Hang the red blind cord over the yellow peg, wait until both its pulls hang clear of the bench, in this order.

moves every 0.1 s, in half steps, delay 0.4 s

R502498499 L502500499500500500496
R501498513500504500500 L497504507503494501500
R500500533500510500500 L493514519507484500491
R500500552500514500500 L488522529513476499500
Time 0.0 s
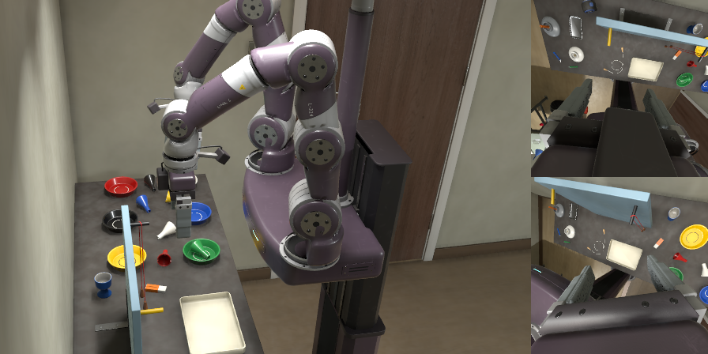C530 R464705602495590457436530571094e508600615 L472690521500600500479500598094e531598519

R501500561500518500500 L485528536516470499494
R500500567500520500500 L483530537516468499500
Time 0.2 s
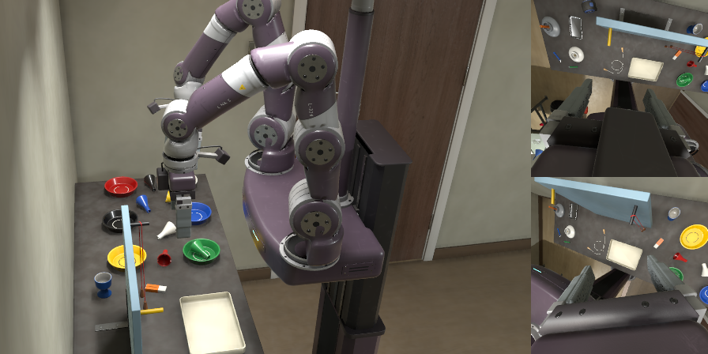C530 R464705602495590457437531571094e508600615 L472690521500600500479500598090e531598519

R501500568502520499500 L484530539517468501495
R500500567502518499500 L484528539517468501500
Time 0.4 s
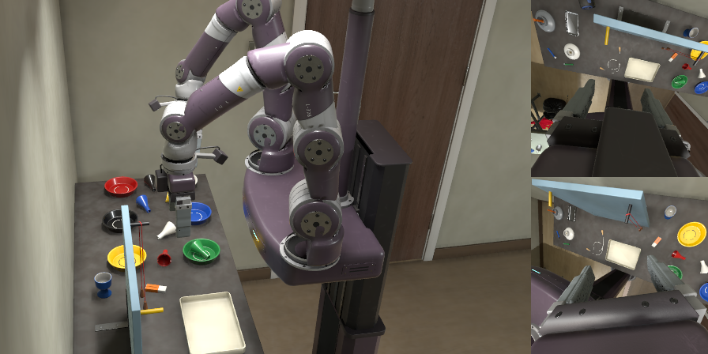C530 R463705607493590457440531574094e508600616 L471692523500600504472497596085e530598519

R500498567502520499500 L483528537517468501495
R501498568503520501500 L483530537519468500500
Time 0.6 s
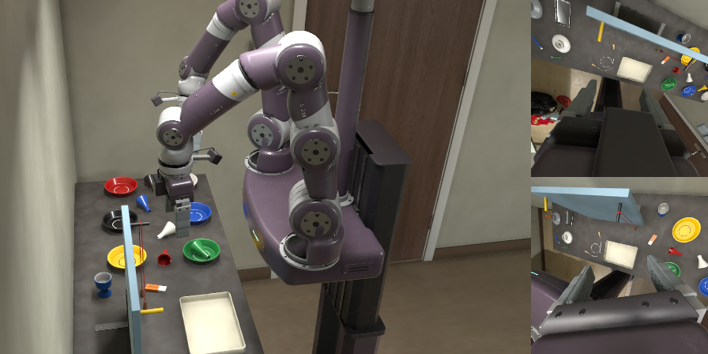C530 R463705613490590457445531578094e508600618 L469695527500600509461491592079e527599519

R501500568503520501500 L483530537519468500495
R501500565502520499500 L484530539517466501500
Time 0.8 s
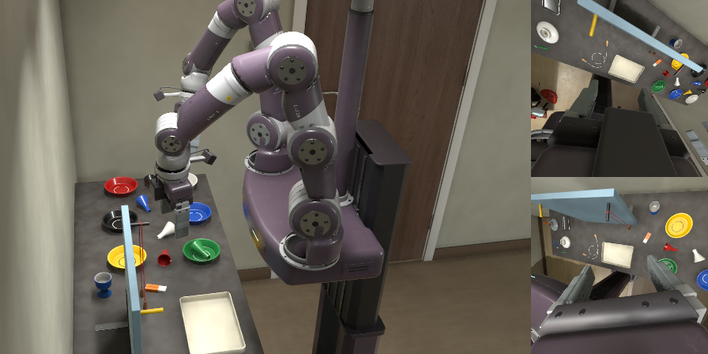C530 R463705621487590458451531581094e507601620 L467699532498599515451486586074e523599519

R500500564502518499500 L484530539517466501494
R501500554502516499500 L484528539517468501500
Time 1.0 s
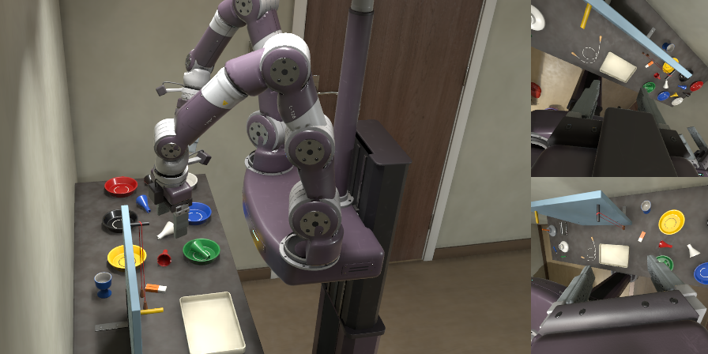C530 R463705626485590458455531584094e507601623 L466701534497598519444483581069e520600520

R501500539502512499500 L485528536517468501495
R501498523 L485528536517468501500
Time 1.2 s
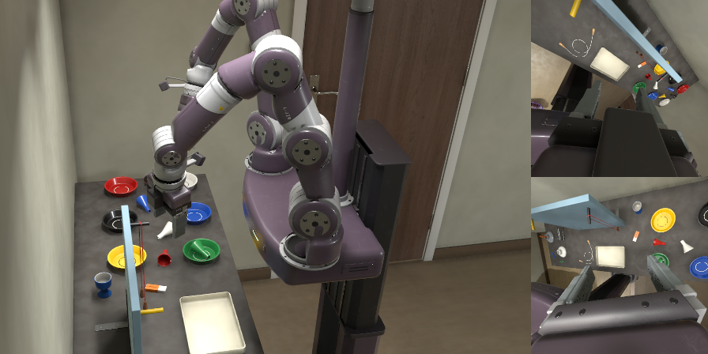C530 R462705635481590460463531587094e506601625 L463705539495596526433477570064e517601520

R503498508501502502500 L485530536519468500495
R503498501501502502500 L483530537519466500500
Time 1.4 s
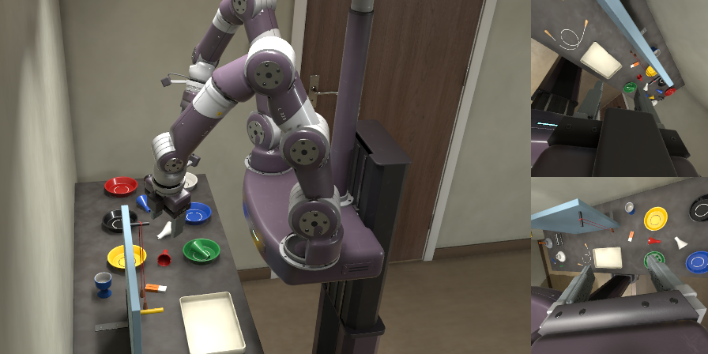C530 R462705641479590461468531590094e506602628 L461708544491595531425473560058e514603521

L484528534517466501494
L484528534517468501500
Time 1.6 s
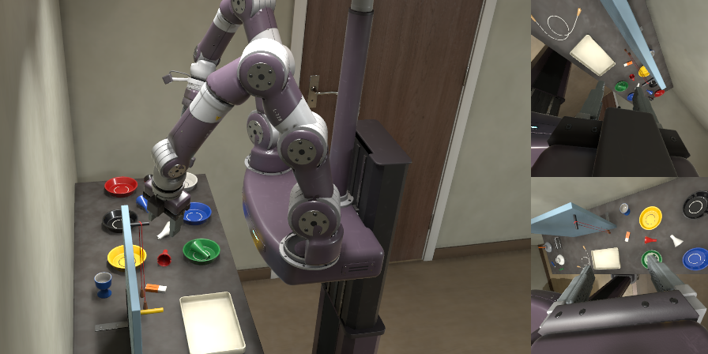C530 R462706645478590462472531591094e505603631 L459712548488593535418470549053e511604522

L485528536517468501495
L483528537517468501500
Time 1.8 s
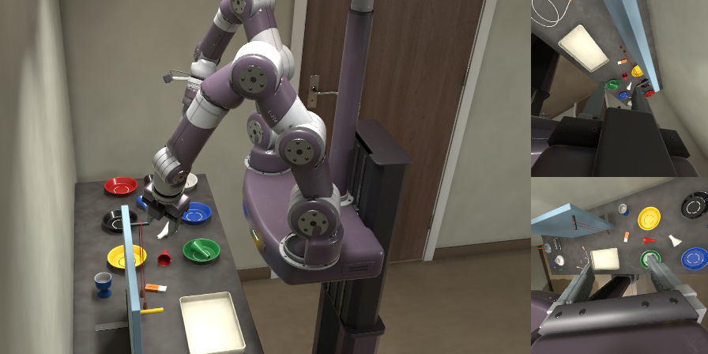C530 R462705646477590462472531591094e505603631 L457715552484590539413468538048e507606523

L483528537517468501495
L485528536517466501500
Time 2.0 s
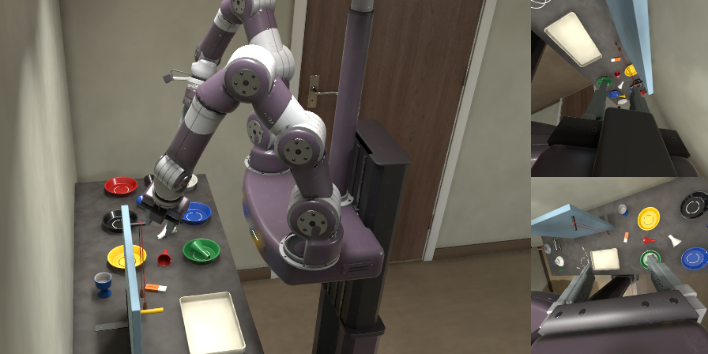C530 R462705646477590463473531591094e505603631 L455718556479588542409466525042e505608524

L485528536517466501494e487534525
L485528536517468501500
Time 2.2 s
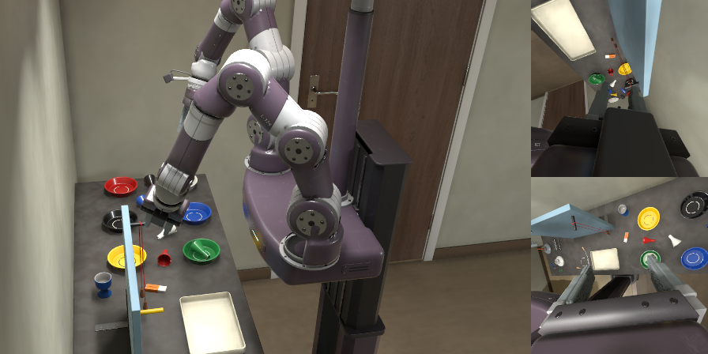C530 R462705646477590463473531591094e505603631 L453721560474586545407465512037e502611526

L483528537517468501496
R501498497 L484528534517468501500
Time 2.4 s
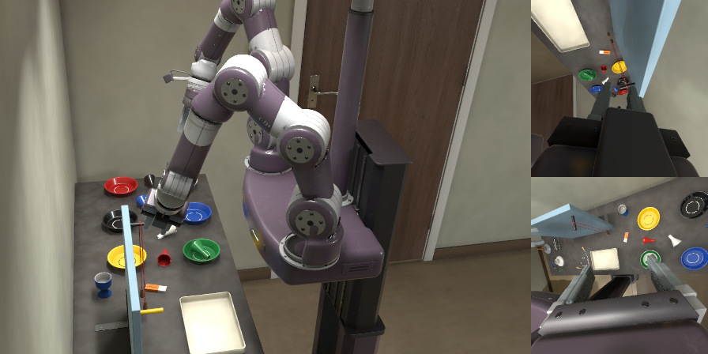C530 R462705646477590463472531591094e505603631 L452724563470584546406465503032e500614528

L485526533515470502500
L488520526513476501500
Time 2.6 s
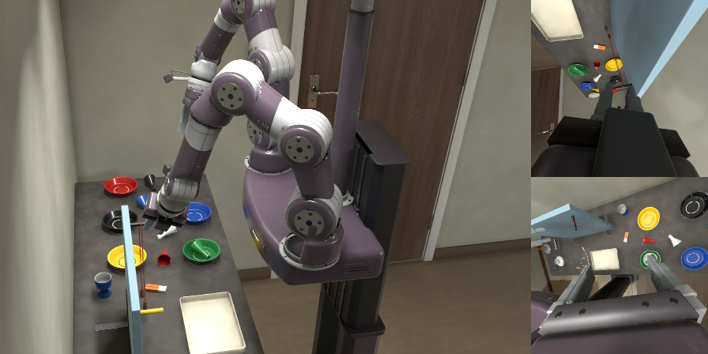C530 R462706646477590463472530591094e505603631 L450728568464580547407466486026e499618531

L492512517510482501500
L496506509506490501500
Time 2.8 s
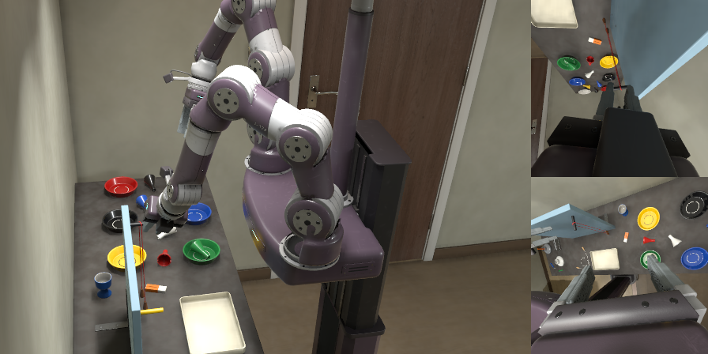C530 R462705646477590463472530591094e505603631 L448731572458577548409468473022e498622534

L501502502503496501497
L502498499500500500497
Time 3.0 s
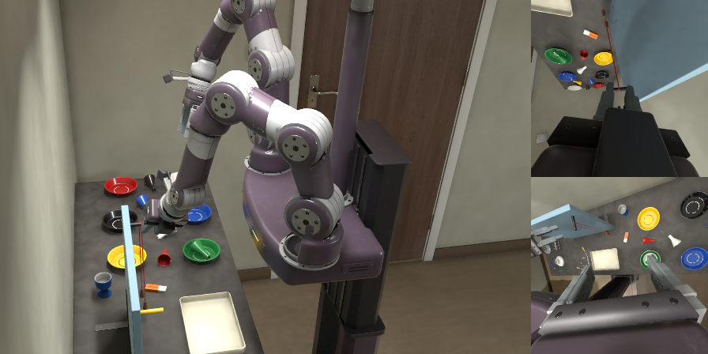C530 R462706646477590463472531591094e505603631 L446734576453575547413469463022e497626537

hold
hold
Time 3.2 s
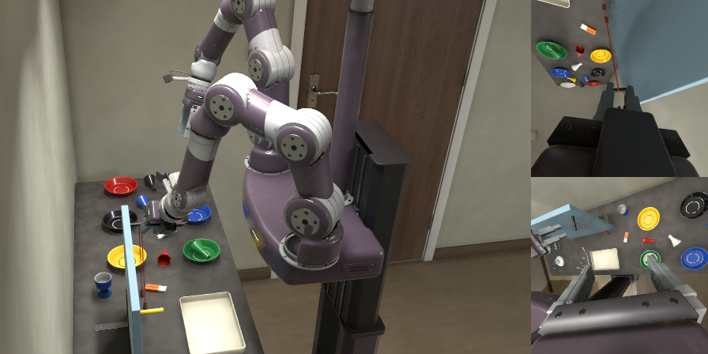C530 R462706646477590463472531591094e505603631 L445735577451573547415471457022e496628539

hold
hold
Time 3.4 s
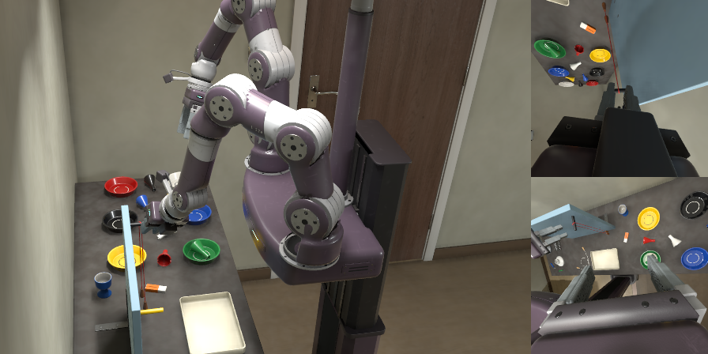C530 R462705646477590463472531591094e505603631 L445736578450573547415471456019e496629539

hold
R502496496
L503496498
hold
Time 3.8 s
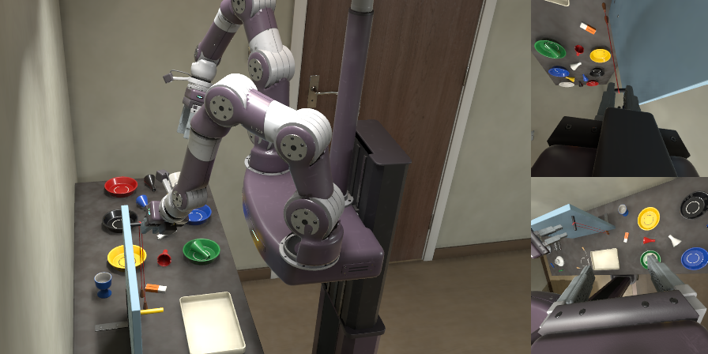C530 R462705646477590463472531591094e505603631 L445735578451574547415471456019e496629539

R503498498
hold
hold
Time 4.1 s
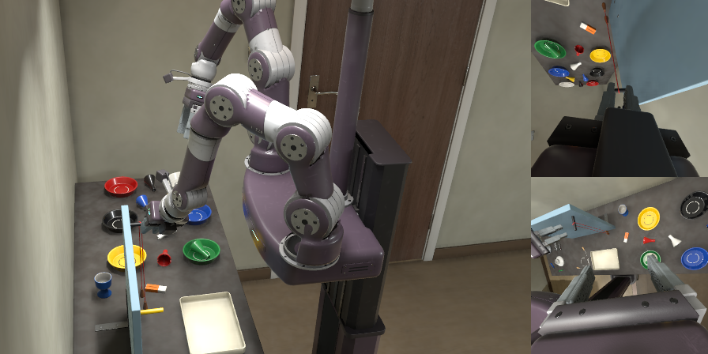C530 R462705646477590463472531591094e505603631 L445735578451573547415471456019e496629539

L496504500501500502500
L489512505
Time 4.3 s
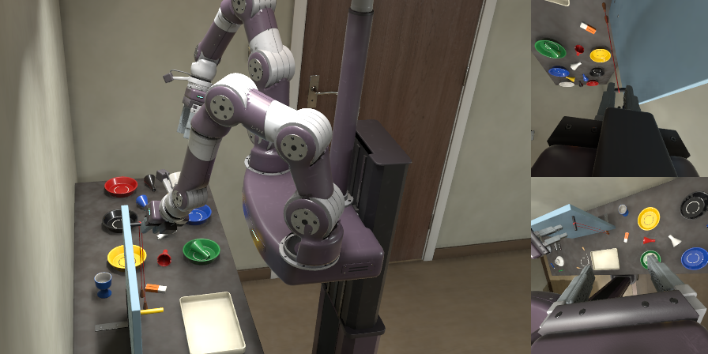C530 R462705645477590463472531591094e505603631 L445735577451573547415471456019e497628539

L485516510
L483516511
L484516512
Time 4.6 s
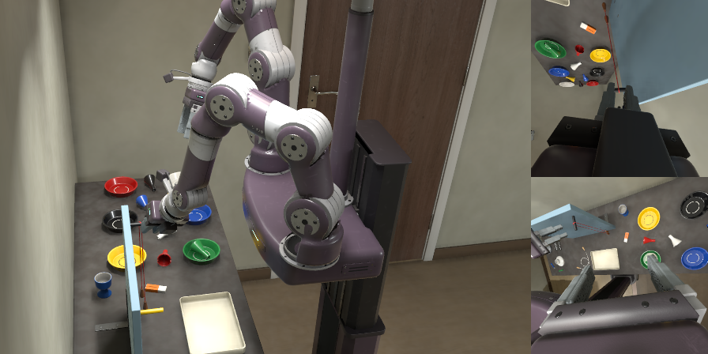C530 R462705645477590463472531591094e506603631 L445735578451574547415471456019e497628539

L489516512
L493518512
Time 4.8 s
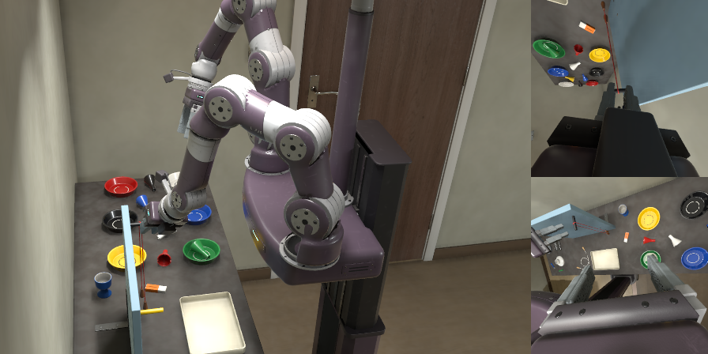C530 R462705645477590463472531591094e506603631 L444736578450573547415470456019e495630540

L498518511
L499516513
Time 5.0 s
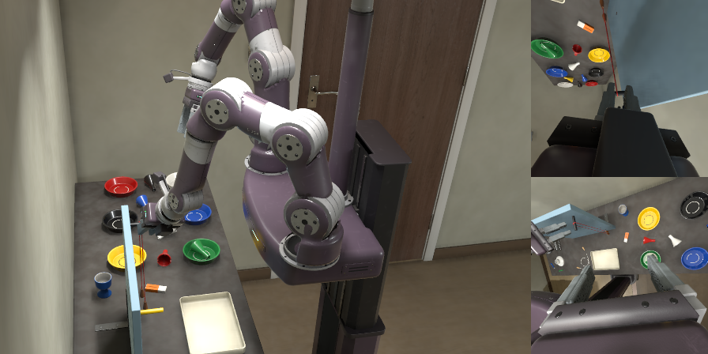C530 R462705646477590463472531591094e505603631 L442738580450573547415470456019e494632541

L499516513
L498512508
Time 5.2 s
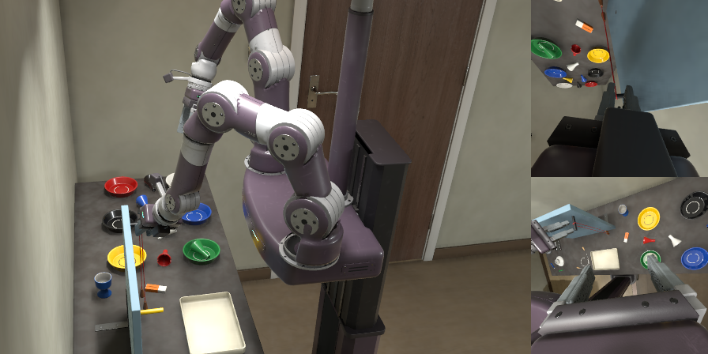C530 R462705646477590463472531591094e506603631 L440740581450573547415470456019e492634542

hold
L502498499
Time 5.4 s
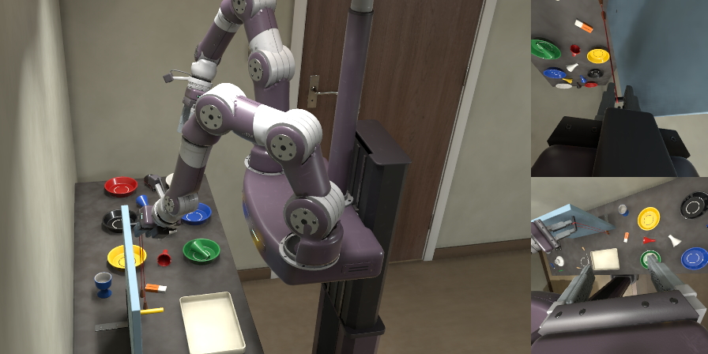C530 R462705645477590463472531591094e506603631 L440742582450573547415470456019e491636543

L503496498501500502481
hold
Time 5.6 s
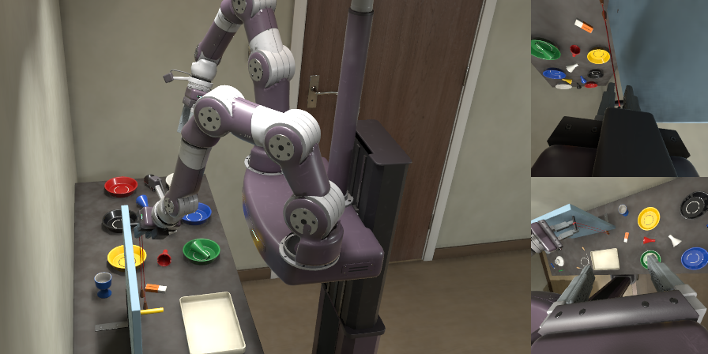C530 R462705645477590463472531591094e506603631 L439744584450573547415470456019e491638545

hold
hold
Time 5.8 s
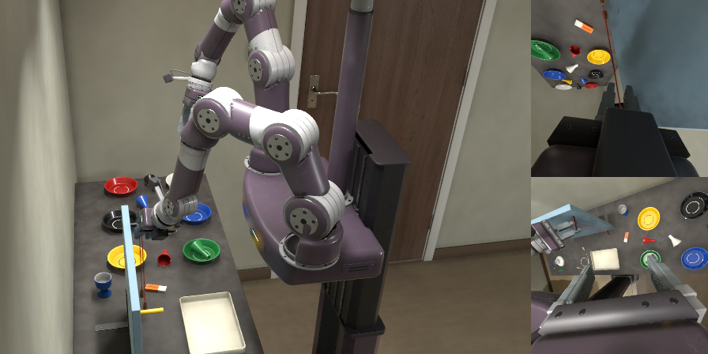C530 R462705646477590463472531591094e506603631 L439745585450573547415470456019e490639545

hold
hold
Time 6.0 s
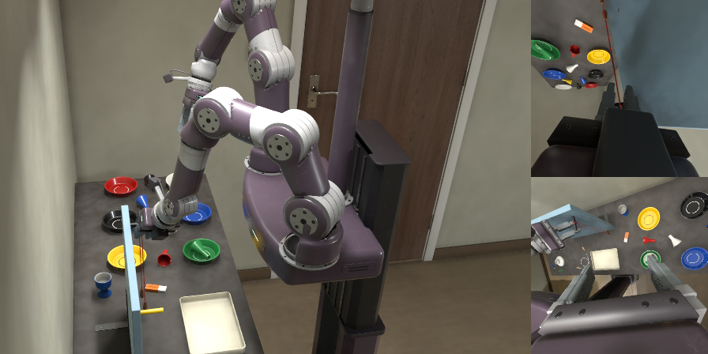C530 R462705645477590463472531591094e506603631 L439745585450573547415470456014e490639545

hold
L506494494494502499500
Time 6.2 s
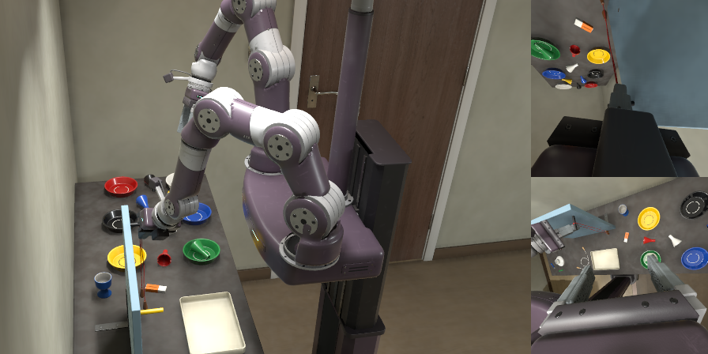C530 R462705645477590463472531591094e506603631 L439745585450573547415470456000e490639545

L508486490486506497500
L511478484477508498500
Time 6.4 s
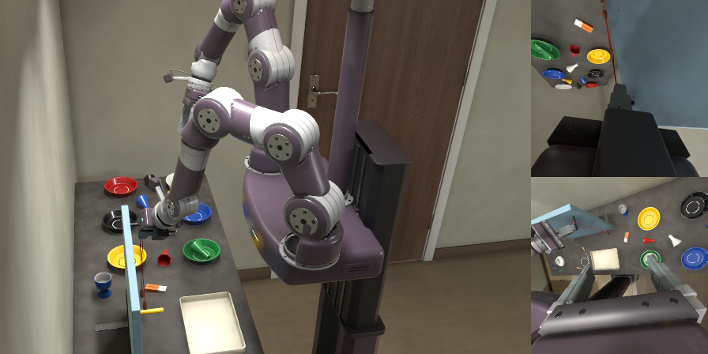C530 R462705645477590463472531591094e506603631 L439745585450573547415470456000e490639545

L511474481473510498500
Re500498500 L509470485468512499500e545476493
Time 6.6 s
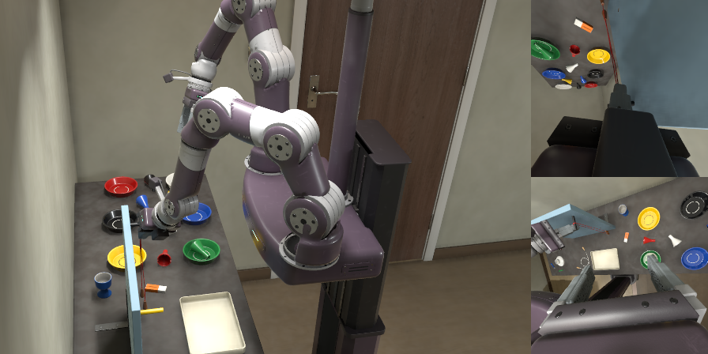C530 R462705645477590463472531591094e506603631 L439745585450573547415470456000e490639545

Re500498500 L507466493466512498500e571502481
Re500498500 L512466504464512499500e589532476
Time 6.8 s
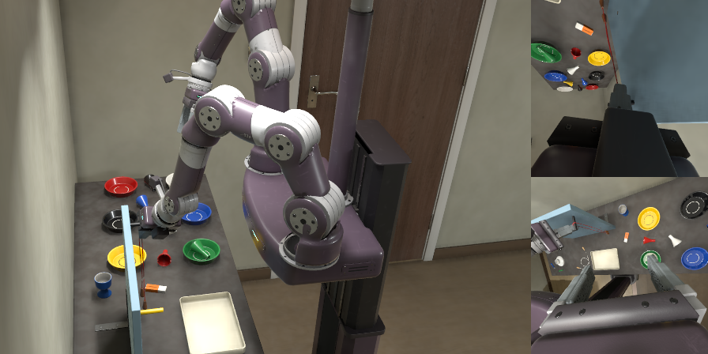C530 R462705645477590463472531591094e506603631 L440744584451575545414469459000e491637545

Re498498501 L519468511464512499500e570534491
L523472514464512499500e535512513
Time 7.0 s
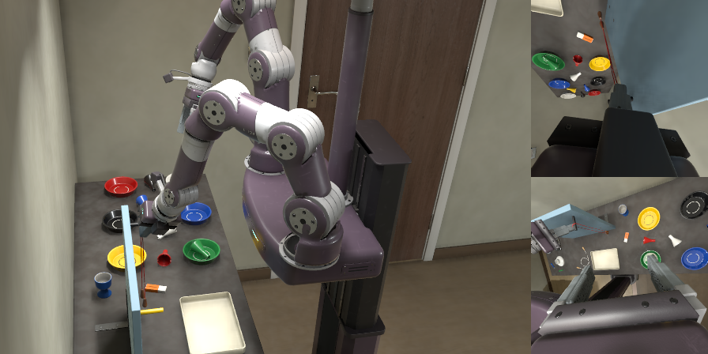C530 R462705645477590463472531591094e506603631 L441742582453578540413466463000e494633544

L519478511464510499500
L519484507464510499500
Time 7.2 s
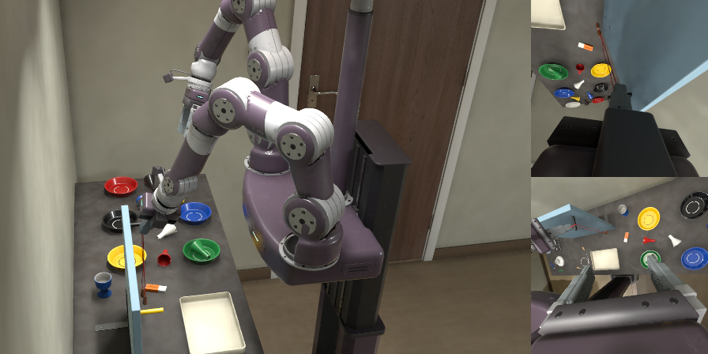C530 R462705645477590463473531591094e505603631 L441738581455584531411463473000e501633543

L521486503466510498500
L523484499468510499500
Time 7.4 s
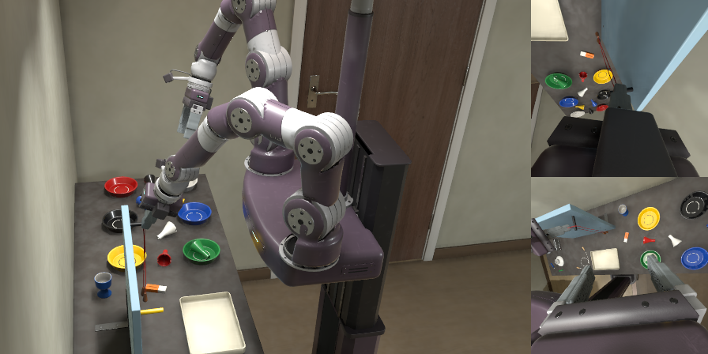C530 R462705645477590463472530591094e505603631 L443735583457587522410460483000e509636541

L526486496468510499500
L526488496473510498500
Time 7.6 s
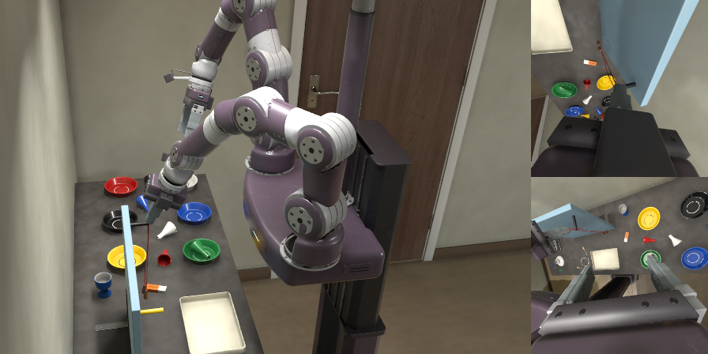C530 R462705645477590463472531591094e505602631 L445733584457590512410458491000e510636544

L523492495478508500500
L516496495487504499500
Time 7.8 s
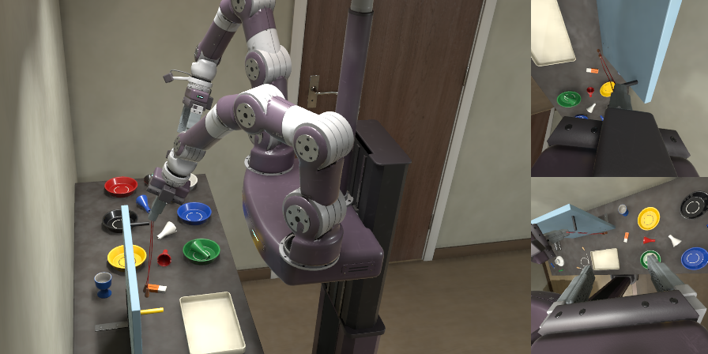C530 R462705646477590463472531591094e505602631 L447732585458591505409458498000e511636546

R501498497
hold
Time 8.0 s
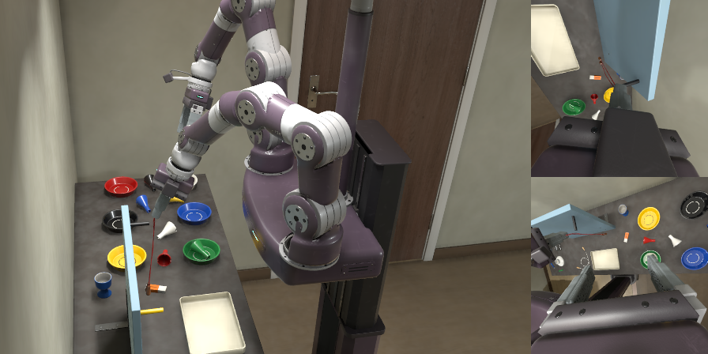C530 R462705645477590463472531591094e505602631 L450730585459591494409459508000e512635549

hold
hold
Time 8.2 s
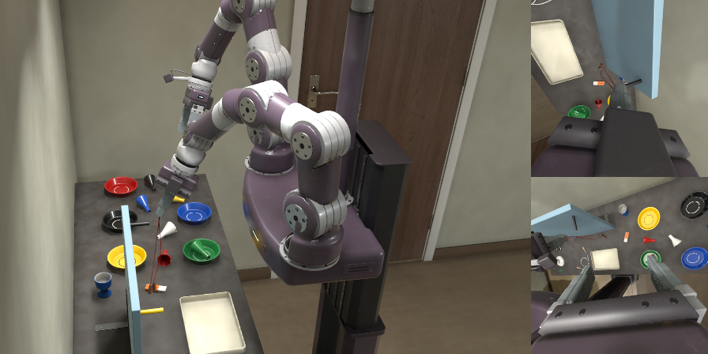C530 R462705645477590463472531591094e505602631 L452729585458590487409460514000e513635551

hold
hold
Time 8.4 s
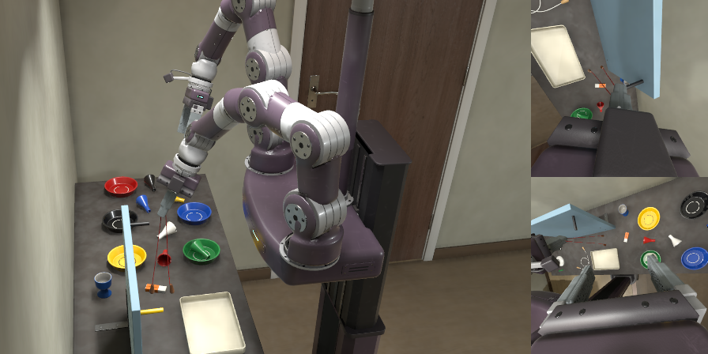C530 R462705646477590463472531591094e505602631 L453729585459590486409461516000e513635551

hold
hold
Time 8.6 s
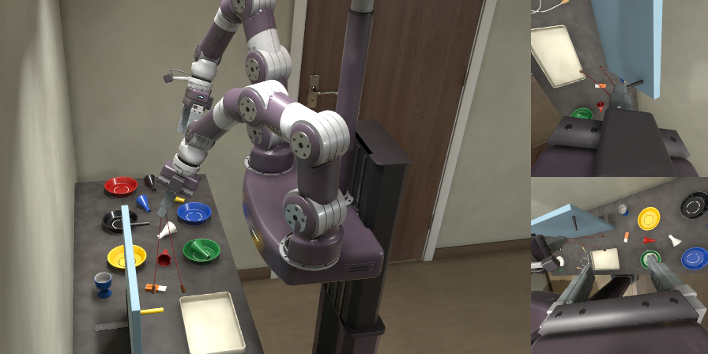C530 R462705645477590463472531591094e505602631 L453729584459590486409461515000e513635551

hold
hold
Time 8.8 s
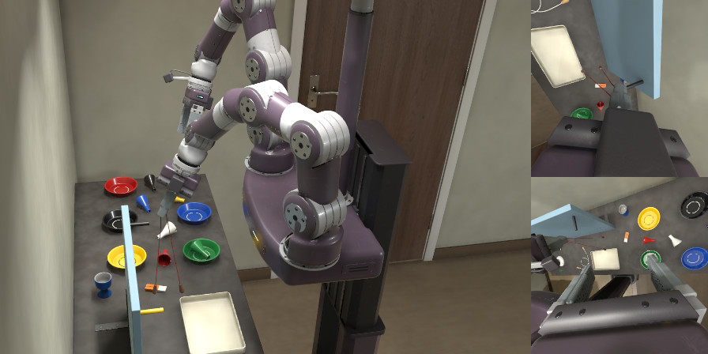C530 R462705645477590463472531591094e505602631 L453729584459590486409461515000e513635551

hold
hold
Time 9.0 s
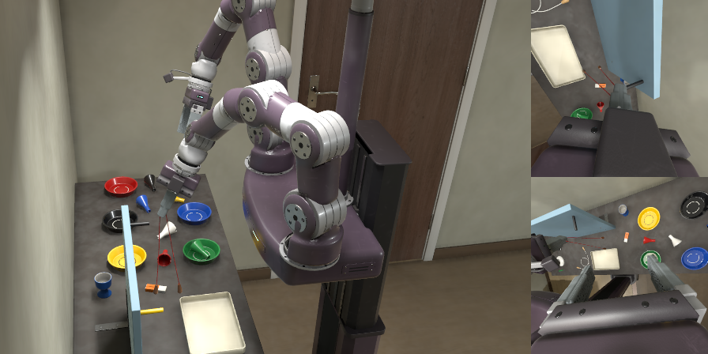C530 R462705645477590463472531591094e505602631 L453729584459590486409461515000e513635551

hold
hold
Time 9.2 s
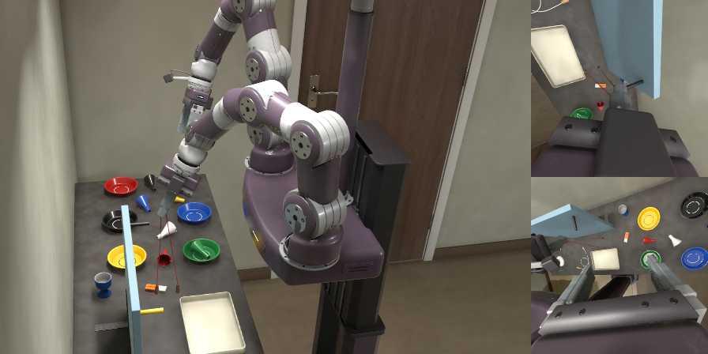C530 R462705645477590463472531591094e505602631 L453729584459590486409461515000e513635551

hold
hold
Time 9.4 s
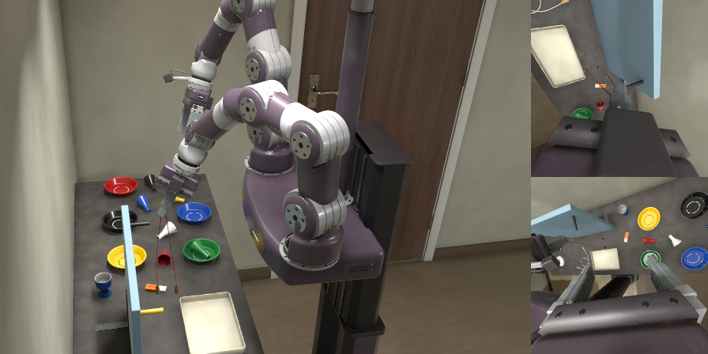C530 R462705645477590463472531591094e505602631 L453729584459590486409461515000e513635551

hold
hold
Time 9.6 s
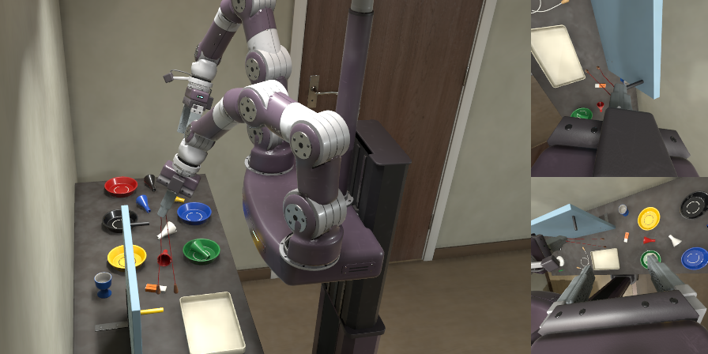C530 R462705645477590463472531591094e505602631 L453729584459590486409461515000e513635551

hold
hold
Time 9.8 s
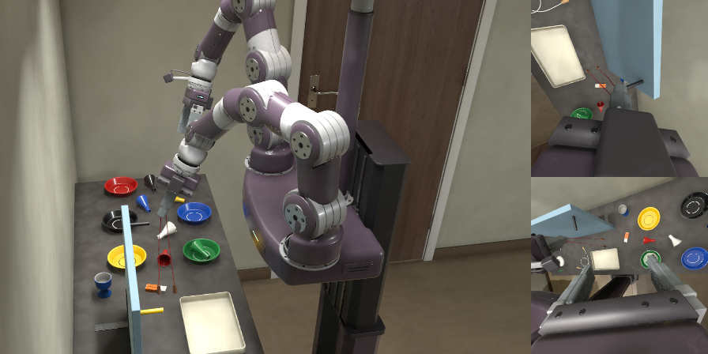C530 R462705645477590463472531591094e505602631 L453729584459590486409461515000e513635551

hold
hold
